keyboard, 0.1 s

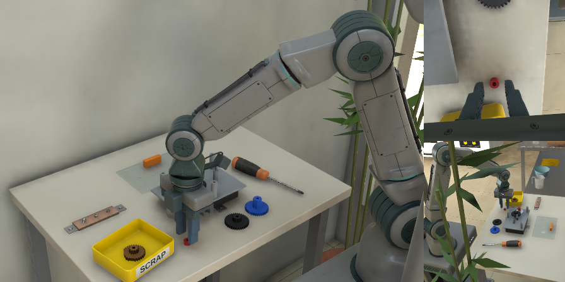R -33 738 923, 1 100 -1, 64 -1 -77, 29. Camera 1617, 1 49 87, 100 -2 0

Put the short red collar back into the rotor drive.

> f3 w1
